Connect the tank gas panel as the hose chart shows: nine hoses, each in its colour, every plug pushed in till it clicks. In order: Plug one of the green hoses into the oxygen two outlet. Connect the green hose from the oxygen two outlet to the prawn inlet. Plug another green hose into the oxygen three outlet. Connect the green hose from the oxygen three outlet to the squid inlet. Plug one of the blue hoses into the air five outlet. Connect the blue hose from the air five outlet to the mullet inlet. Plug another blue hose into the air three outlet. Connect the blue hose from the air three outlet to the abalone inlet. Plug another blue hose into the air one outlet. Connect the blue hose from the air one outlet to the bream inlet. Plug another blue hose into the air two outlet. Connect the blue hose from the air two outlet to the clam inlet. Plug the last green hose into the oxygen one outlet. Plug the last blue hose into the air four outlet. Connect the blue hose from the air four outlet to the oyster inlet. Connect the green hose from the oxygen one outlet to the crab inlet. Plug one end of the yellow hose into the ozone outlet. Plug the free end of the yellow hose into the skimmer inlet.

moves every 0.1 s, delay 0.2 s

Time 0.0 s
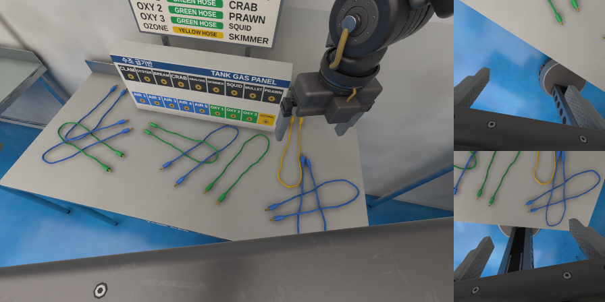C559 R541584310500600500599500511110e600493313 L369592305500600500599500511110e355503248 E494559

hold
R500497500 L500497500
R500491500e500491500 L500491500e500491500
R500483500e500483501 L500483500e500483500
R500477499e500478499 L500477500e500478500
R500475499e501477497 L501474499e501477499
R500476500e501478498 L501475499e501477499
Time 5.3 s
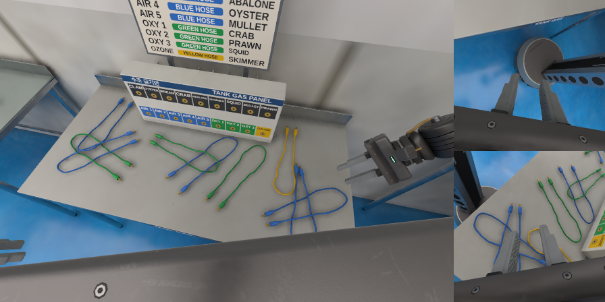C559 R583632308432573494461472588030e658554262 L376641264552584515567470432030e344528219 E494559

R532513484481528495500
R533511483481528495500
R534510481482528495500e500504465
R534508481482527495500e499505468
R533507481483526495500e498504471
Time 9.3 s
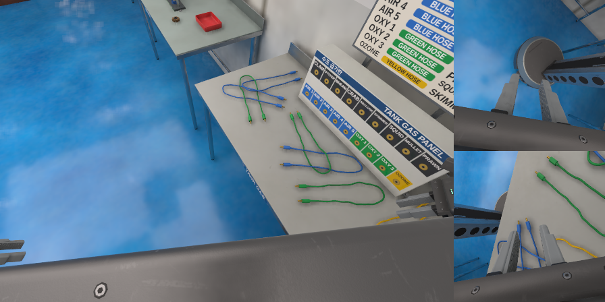C558 R616641290446584504551529581030e658557234 L376641265552584516567471432030e344528221 E494559

B546500513
B552501515
B558501516
B563501516
B566501515
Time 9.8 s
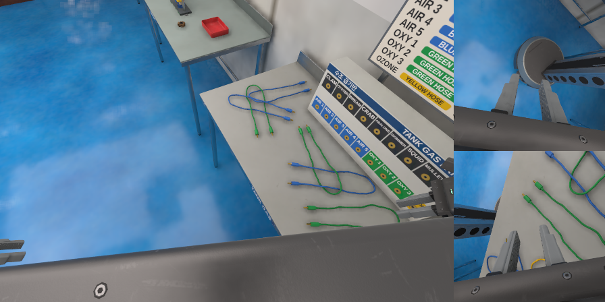C559 R616642290446584504551529581030e658557236 L376641264552584515567470432030e344528222 E494559

B567501516
B567501516
L500500500 B564502515
B561501514
B556501511
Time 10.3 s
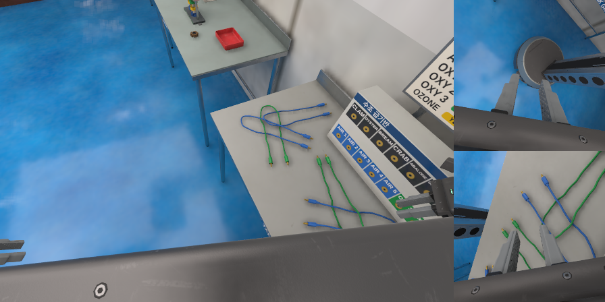C559 R616642290446584504551529581030e658556235 L376641264552584515567470432030e344528220 E494559

B549501510
B541501509
B532501506
B522501504
B512501501
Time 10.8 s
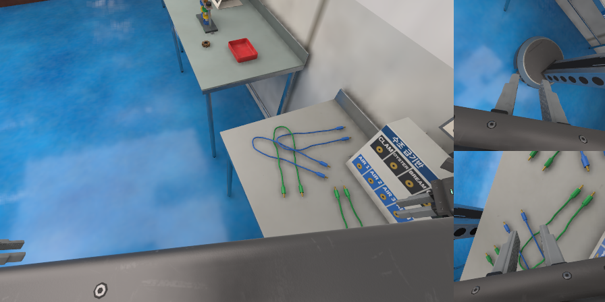C559 R616642290446584504551529581030e658556232 L376642263552584515567470432030e344528218 E494559

B504501497
B500501492
B499501485
B499501477
L500500502 B499501470
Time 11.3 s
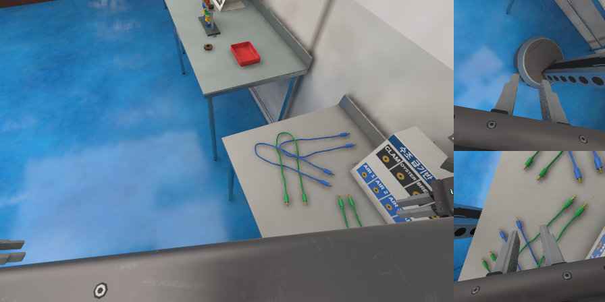C559 R616641290446584504551529581030e659557230 L376641264552584515567470432030e344528220 E494559

L500500502 B498501463
R501500499 L501500501 B498501457
B498501450
B498501445
B498501439
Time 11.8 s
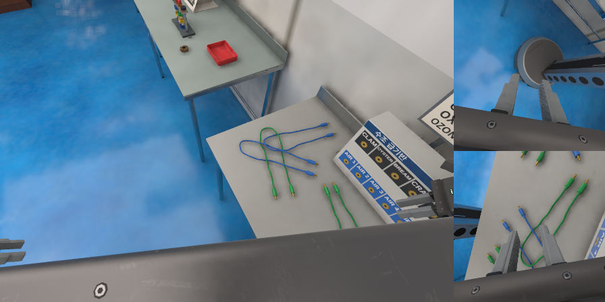C559 R617642290446584504551529581030e659556227 L376642264552584515567470432030e344528222 E494559

R500500500 L500500501 B498501435
B498501429
B498501426
B497501423
B497501421
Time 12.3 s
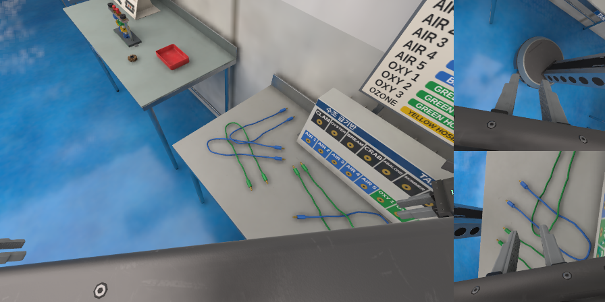C559 R617641290446584504551529581030e659556226 L376642264552584515567470432030e344528223 E494559

B498501420
L500500500 B498501419
L500500501500501500500 B498501418
R500500500500501500500 B498501418
B498501420
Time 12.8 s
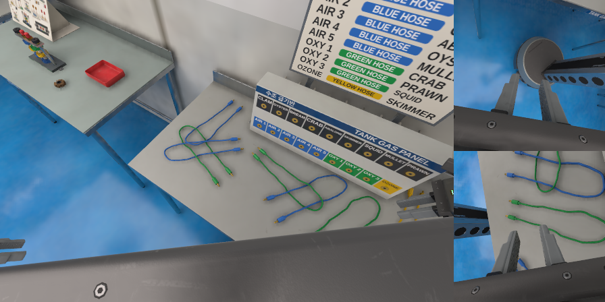C559 R617641290446584504551529581030e659556225 L376641264552584515567470432030e344528224 E494559

B497501422
B498501426
B498501430
B498501432
L499500500 B498501437
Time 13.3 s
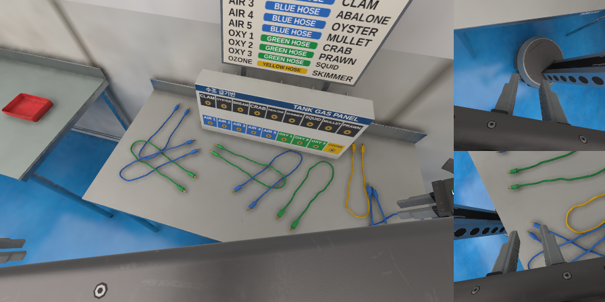C559 R617642290446584504552529580030e658557226 L376641265552584515567470431030e344529223 E494559

B499501444
B499501449
B499501454
R499500501 B499501461
B500501468
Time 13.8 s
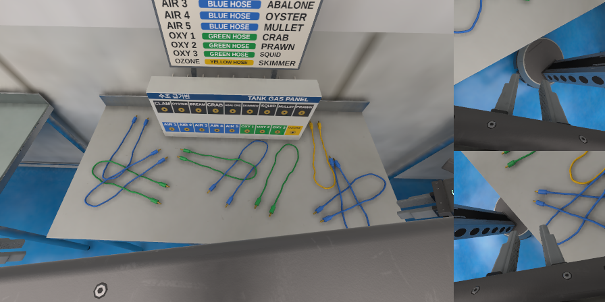C559 R617642290446584504552529580030e658557228 L376641264552584515567470431030e344528221 E494559

R499500500500499500500 L500500499500499500500 B500501476
B500501484
R500500501 L499500499 B500501491
hold
hold
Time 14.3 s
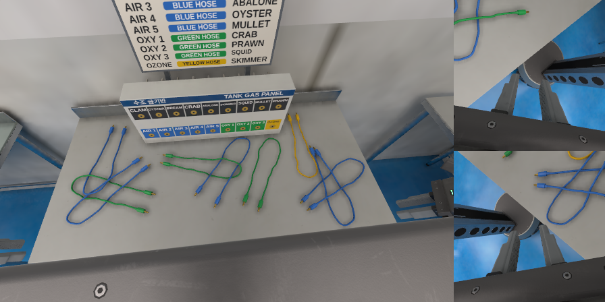C559 R616642290446584504551529581030e658556231 L376641264552584515567470432030e344528219 E494559

hold
B500500500 E505496
E517488
E526481
E523483
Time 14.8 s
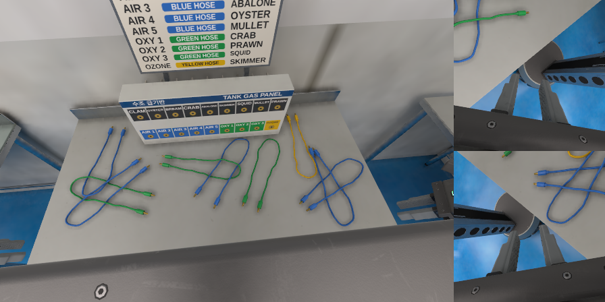C558 R618642287446584505553529580030e658557227 L376642267553584514566470431030e344528222 E495558

hold
hold
hold
hold
hold
